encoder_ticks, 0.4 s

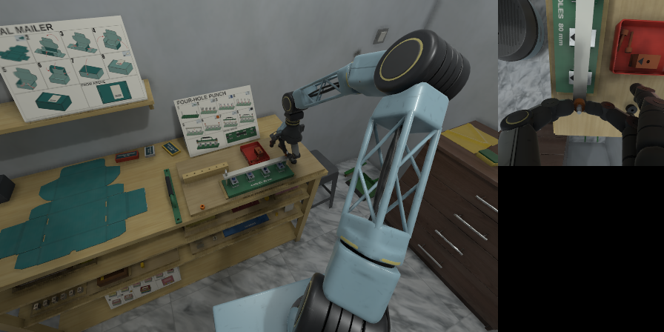R joints 44 45 40 97 -35 51 2, 731 -190 917, 1 0 -100, 99 15 1, 15, tips 0 -23 157, 30 95 176, 0 15 160, -30 95 176. Torso joints 482. Camera 18 183 1635, 68 -18 -71, -25 -97 0
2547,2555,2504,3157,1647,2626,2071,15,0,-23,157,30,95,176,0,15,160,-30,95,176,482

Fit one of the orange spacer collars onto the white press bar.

2543,2561,2498,3158,1642,2617,2074,0,0,-18,155,30,95,176,0,6,156,-30,95,176,482
